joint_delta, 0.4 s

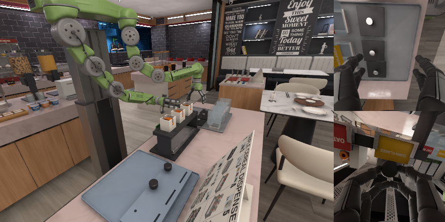R joints -79 26 -4 48 57 96 157, 414 240 197, 100 0 0, 0 97 -26, 30, tips 19 -23 146, 18 24 146, -18 5 140, -18 -4 140. L joints 41 7 38 59 46 -129 6, 438 504 148, 0 0 -100, -100 0 0, 118, tips 18 66 147, 18 -67 147, -18 -67 147, -18 67 147. Torso joints 805. Base. Camera 863 -608 559, -50 77 -39, 85 53 -3

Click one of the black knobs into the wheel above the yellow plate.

R500499500500499500501485t499534483i499452471m500474483r500525483 L500501499499499501500500t500501500i500500500r500500500 B500500500
